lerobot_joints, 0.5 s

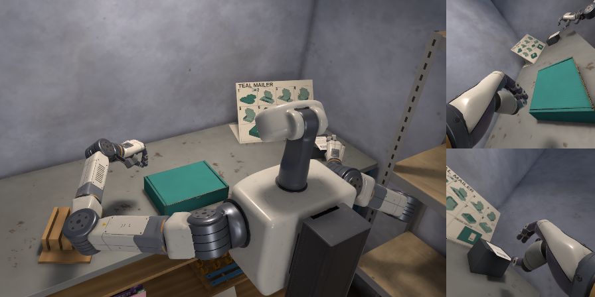R joints -22 59 7 92 120 47 -58, 502 -681 965, 66 -60 -45, 33 -31 89, 41, tips 15 19 124, 23 75 125, 6 75 125, -10 40 66, -21 39 59. L joints 66 44 -59 79 114 -52 -50, 653 146 1035, 16 -39 -91, -37 83 -42, 0, tips 15 -41 124, 24 -50 125, 7 -50 125, -9 -42 60, -21 -40 54. Torso joints 720. Base. Camera -527 625 1923, 69 -49 -54, -53 -84 8
{"right_j1.pos": -22.3, "right_j2.pos": 59.0, "right_j3.pos": 7.1, "right_j4.pos": 92.2, "right_j5.pos": 120.1, "right_j6.pos": 47.2, "right_j7.pos": -58.3, "right_grip.pos": 43, "right_thumb_x.pos": 14.7, "right_thumb_y.pos": 19.1, "right_thumb_z.pos": 124.4, "right_index_x.pos": 23.3, "right_index_y.pos": 75.2, "right_index_z.pos": 124.9, "right_middle_x.pos": 6.1, "right_middle_y.pos": 75.0, "right_middle_z.pos": 125.0, "right_ring_x.pos": -9.7, "right_ring_y.pos": 40.5, "right_ring_z.pos": 65.8, "right_little_x.pos": -21.3, "right_little_y.pos": 39.3, "right_little_z.pos": 59.4, "left_j1.pos": 65.6, "left_j2.pos": 44.0, "left_j3.pos": -59.2, "left_j4.pos": 78.7, "left_j5.pos": 113.7, "left_j6.pos": -52.1, "left_j7.pos": -49.7, "left_grip.pos": 0, "left_thumb_x.pos": 15.3, "left_thumb_y.pos": -41.3, "left_thumb_z.pos": 123.9, "left_index_x.pos": 24.0, "left_index_y.pos": -49.9, "left_index_z.pos": 125.0, "left_middle_x.pos": 6.7, "left_middle_y.pos": -50.0, "left_middle_z.pos": 124.6, "left_ring_x.pos": -9.5, "left_ring_y.pos": -41.6, "left_ring_z.pos": 60.1, "left_little_x.pos": -21.0, "left_little_y.pos": -40.0, "left_little_z.pos": 54.3, "t1.pos": 720.4, "forward.pos": 0.0, "left.pos": 0.0, "turn_left.pos": 0.0}

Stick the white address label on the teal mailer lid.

{"right_j1.pos": -23.4, "right_j2.pos": 59.9, "right_j3.pos": 8.4, "right_j4.pos": 93.5, "right_j5.pos": 121.7, "right_j6.pos": 47.4, "right_j7.pos": -59.3, "right_grip.pos": 43, "right_thumb_x.pos": 14.7, "right_thumb_y.pos": 18.8, "right_thumb_z.pos": 124.4, "right_index_x.pos": 23.3, "right_index_y.pos": 75.3, "right_index_z.pos": 124.9, "right_middle_x.pos": 6.1, "right_middle_y.pos": 75.2, "right_middle_z.pos": 125.1, "right_ring_x.pos": -9.7, "right_ring_y.pos": 40.4, "right_ring_z.pos": 65.8, "right_little_x.pos": -20.8, "right_little_y.pos": 39.2, "right_little_z.pos": 58.8, "left_j1.pos": 66.4, "left_j2.pos": 44.2, "left_j3.pos": -59.2, "left_j4.pos": 79.0, "left_j5.pos": 113.6, "left_j6.pos": -52.6, "left_j7.pos": -48.8, "left_grip.pos": 0, "left_thumb_x.pos": 15.3, "left_thumb_y.pos": -44.6, "left_thumb_z.pos": 122.8, "left_index_x.pos": 23.3, "left_index_y.pos": -47.7, "left_index_z.pos": 124.2, "left_middle_x.pos": 6.5, "left_middle_y.pos": -48.4, "left_middle_z.pos": 123.8, "left_ring_x.pos": -9.7, "left_ring_y.pos": -41.2, "left_ring_z.pos": 59.7, "left_little_x.pos": -20.2, "left_little_y.pos": -39.2, "left_little_z.pos": 55.0, "t1.pos": 676.7, "forward.pos": 0.1, "left.pos": 0.0, "turn_left.pos": 0.0}
